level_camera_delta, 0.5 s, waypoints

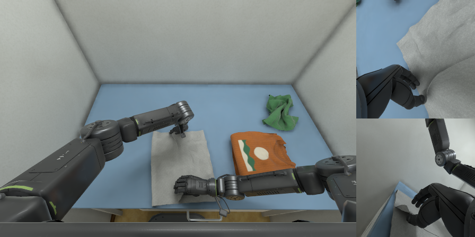R 8 671 122, -63 77 -1, -77 -63 14, 24, tips 12 21 104, 18 57 105, 4 58 105, -10 58 102, -23 59 92. L -21 671 393, -63 78 0, -71 -58 -41, 22, tips 13 -22 104, 18 -57 106, 4 -56 105, -11 -57 102, -24 -59 91. Base. Head 0 54. Camera 1499, 0 82 58, 100 0 0

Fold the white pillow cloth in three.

R559492501500500477499t500500500i500500500m500500500r500500500l500500500 L554492504500500477501t500500500i500500500m500500500r500500500l500500500 B500500500
